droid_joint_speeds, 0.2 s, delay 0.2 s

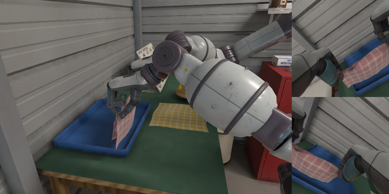R joints 71 12 -58 91 8 -81 57, 832 97 999, 26 -1 -97, 97 0 26, 0, tips 21 50 152, 25 69 154, 9 56 79. L joints 50 39 -24 101 27 -67 28, 822 316 997, 25 1 -97, -97 0 -25, 0, tips 22 -49 151, 25 -71 153, 9 -56 79. Torso joints 517. Base. Camera 594 848 1290, 23 -89 -38, -97 -24 -3

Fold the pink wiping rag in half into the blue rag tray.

[0.09, -0.02, 0.03, -0.43, -0.11, 0.50, -0.03, 1.00, 0.000, 0.000, 0.000, 0.000, 0.000, 0.000, 0.000, 0.000, 0.000, 0.23, -0.30, -0.10, -0.47, -0.29, 0.35, -0.01, 1.00, 0.000, 0.000, 0.000, 0.000, 0.000, 0.000, 0.000, 0.000, 0.000, 0.000, 0.000, 0.000, 0.00]
